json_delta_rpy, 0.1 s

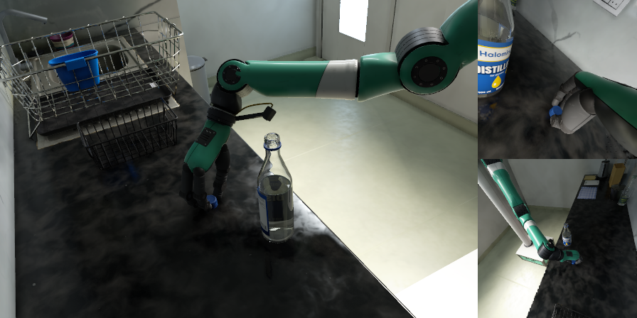R 732 -349 23, 8 4 -100, 92 37 9, 21, tips 22 38 153, 34 80 154, 8 79 154. Camera 912 306 602, -30 -75 -58, -90 43 -10

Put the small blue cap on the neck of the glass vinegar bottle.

{"arm": {"position": {"x": 0.0, "y": 0.0, "z": 2.8}, "grip": 0.04}}
